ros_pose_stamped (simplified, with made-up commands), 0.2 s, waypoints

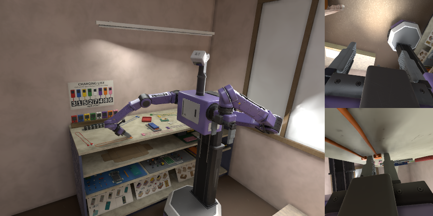R 460 -394 19, -77 -5 -64, 6 -100 0, 23. L 308 463 349, 0 0 -100, 0 -100 0, 94. Base. Camera 1000 1041 753, -49 -81 -30, -86 51 4
right_pose: {position: {x: 0.4596, y: -0.3940, z: 0.0194}, orientation: {x: 0.906, y: 0.027, z: -0.423, w: 0.014}}
right_gripper: {position: 0.0226}
left_pose: {position: {x: 0.3082, y: 0.4630, z: 0.3491}, orientation: {x: 1.000, y: 0.000, z: 0.000, w: 0.000}}
left_gripper: {position: 0.0940}
base: {forward: 0.0000, left: 0.0000, turn_left: 0.000}

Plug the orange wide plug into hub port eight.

right_pose: {position: {x: 0.4597, y: -0.3939, z: 0.0121}, orientation: {x: 0.906, y: 0.028, z: -0.423, w: 0.014}}
left_pose: {position: {x: 0.3079, y: 0.4629, z: 0.3492}, orientation: {x: 1.000, y: 0.000, z: 0.000, w: 0.000}}
base: {forward: 0.0002, left: 0.0000, turn_left: 0.000}
